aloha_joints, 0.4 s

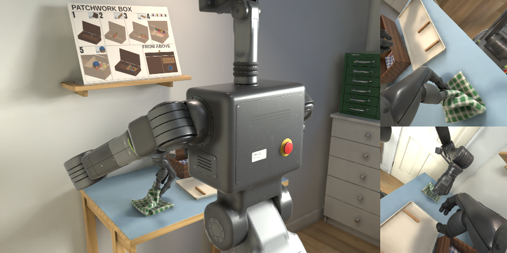R joints 41 45 -38 102 98 -75 -53, 414 -140 131, 0 22 -98, 0 98 22, 27, tips 15 26 124, 24 68 126, 6 68 125, -10 40 66, -21 39 59. L joints 58 26 -76 106 -121 85 165, 376 56 45, 8 44 -89, -5 90 44, 0, tips 15 -40 125, 24 -49 125, 9 -51 126, -10 -43 56, -22 -41 51. Torso joints 321. Base. Camera -631 630 604, 79 -56 -26, -59 -81 -2
[1.021, 0.458, -1.319, 1.856, -2.106, 1.482, 2.873, 0.00, 0.015, -0.040, 0.125, 0.024, -0.049, 0.125, 0.009, -0.051, 0.126, -0.010, -0.043, 0.056, -0.022, -0.041, 0.051, 0.714, 0.779, -0.663, 1.777, 1.704, -1.316, -0.924, 0.28, 0.015, 0.026, 0.124, 0.024, 0.068, 0.126, 0.006, 0.068, 0.125, -0.010, 0.040, 0.066, -0.021, 0.039, 0.059, 0.321, 0.000, 0.000, 0.000]

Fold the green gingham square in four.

[1.016, 0.425, -1.340, 1.823, -2.126, 1.492, 2.879, 0.00, 0.017, -0.061, 0.117, 0.021, -0.039, 0.122, 0.006, -0.040, 0.120, -0.010, -0.044, 0.056, -0.021, -0.041, 0.051, 0.714, 0.779, -0.663, 1.777, 1.704, -1.316, -0.924, 0.28, 0.014, 0.026, 0.124, 0.024, 0.068, 0.125, 0.006, 0.068, 0.125, -0.010, 0.040, 0.066, -0.021, 0.039, 0.059, 0.321, 0.000, 0.000, 0.000]
